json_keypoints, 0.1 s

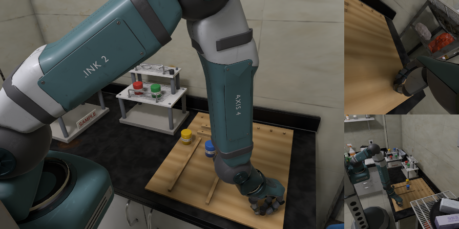R 305 -412 26, 0 0 -100, 49 -87 0, 13, tips 15 30 124, 24 58 125, 6 58 125. Base. Camera -147 -313 601, 81 24 -53, 25 -97 -6
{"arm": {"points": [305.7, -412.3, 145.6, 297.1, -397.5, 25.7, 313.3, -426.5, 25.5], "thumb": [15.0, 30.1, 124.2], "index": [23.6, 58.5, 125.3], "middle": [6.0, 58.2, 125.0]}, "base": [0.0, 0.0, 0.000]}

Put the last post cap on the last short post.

{"arm": {"points": [305.3, -412.7, 145.7, 300.3, -403.5, 25.8, 310.1, -420.9, 25.7], "thumb": [17.2, 46.6, 119.3], "index": [22.7, 51.6, 122.5], "middle": [6.0, 51.4, 122.2]}}
